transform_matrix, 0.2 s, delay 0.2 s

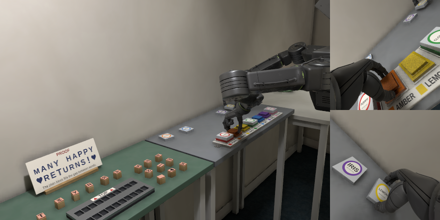R 665 -217 27, 0 0 -100, 100 5 0, 49, tips 12 10 105, 20 71 105, 5 71 105, -8 34 52, -18 33 47. L 438 153 37, 0 0 -100, -100 2 0, 40, tips 13 -12 105, 20 -65 106, 5 -65 105, -9 -36 47, -18 -35 43. Base. Camera -230 1364 555, 64 -71 -29, -75 -66 -5
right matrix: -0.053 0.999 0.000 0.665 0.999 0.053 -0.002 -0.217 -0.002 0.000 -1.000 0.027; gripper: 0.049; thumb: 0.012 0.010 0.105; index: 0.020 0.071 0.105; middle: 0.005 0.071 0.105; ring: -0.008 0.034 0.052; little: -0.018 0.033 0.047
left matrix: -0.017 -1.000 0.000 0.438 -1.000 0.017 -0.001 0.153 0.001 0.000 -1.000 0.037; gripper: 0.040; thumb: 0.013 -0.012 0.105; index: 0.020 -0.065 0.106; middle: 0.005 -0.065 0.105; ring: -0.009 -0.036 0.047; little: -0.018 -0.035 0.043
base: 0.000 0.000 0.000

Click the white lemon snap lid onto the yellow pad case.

right matrix: -0.045 0.999 -0.001 0.618 0.999 0.045 -0.002 -0.158 -0.002 -0.001 -1.000 0.063; gripper: 0.034; thumb: 0.017 0.054 0.089; index: 0.018 0.046 0.100; middle: 0.005 0.048 0.098; ring: -0.008 0.034 0.049; little: -0.018 0.034 0.044
left matrix: -0.017 -1.000 0.001 0.438 -1.000 0.017 -0.002 0.154 0.002 -0.001 -1.000 0.047; gripper: 0.057; thumb: 0.013 -0.002 0.105; index: 0.020 -0.076 0.106; middle: 0.005 -0.076 0.105; ring: -0.009 -0.035 0.051; little: -0.017 -0.033 0.045
